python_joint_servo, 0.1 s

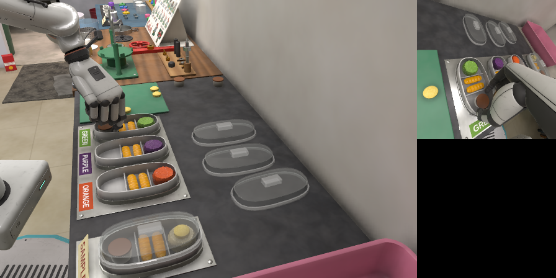R joints -43 -17 131 -48 73 67, 373 203 45, -17 12 -98, 83 -52 -21, 30, tips 21 31 176, 22 103 178, 8 62 105, -14 57 94, -30 54 83. Torso joints 320. Base. Camera 666 -704 563, 1 84 -54, 100 -1 1
arm.servo_j([-0.758, -0.300, 2.283, -0.832, 1.279, 1.176])
arm.gripper.move(0.030)
arm.move_thumb(0.021, 0.031, 0.176)
arm.move_index(0.022, 0.103, 0.178)
arm.move_middle(0.008, 0.062, 0.105)
arm.move_ring(-0.014, 0.057, 0.094)
arm.move_little(-0.030, 0.054, 0.083)
torso.move(0.320)
base.move(0.000, 0.000, 0.000)

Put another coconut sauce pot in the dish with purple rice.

arm.servo_j([-0.758, -0.306, 2.276, -0.834, 1.293, 1.165])
arm.move_index(0.021, 0.102, 0.178)
arm.move_middle(0.008, 0.062, 0.106)
arm.move_ring(-0.014, 0.058, 0.093)
arm.move_little(-0.029, 0.055, 0.084)
